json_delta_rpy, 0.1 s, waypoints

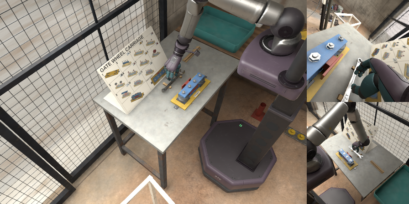R 482 152 845, 1 0 -100, -1 100 0, 27, tips 15 25 124, 23 67 125, 6 68 124, -10 40 65, -21 39 59. Base. Camera -75 898 1883, 42 -42 -81, -76 -65 -6

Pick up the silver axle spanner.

{"arm": {"position": {"x": -0.8, "y": -0.3, "z": 0.2}, "rotation": {"roll": -0.2, "pitch": 0.3, "yaw": 20.5}, "thumb": {"thumb_x": -0.1, "thumb_y": 0.4, "thumb_z": -0.1}, "index": {"index_x": 0.0, "index_y": -0.2, "index_z": 0.5}, "middle": {"middle_x": 0.0, "middle_y": 0.8, "middle_z": 0.4}, "ring": {"ring_x": 0.3, "ring_y": 0.0, "ring_z": 0.7}, "little": {"little_x": -0.5, "little_y": 0.3, "little_z": 0.0}}, "base": {"forward": -0.1, "left": -0.1, "turn_left": 0.0}}
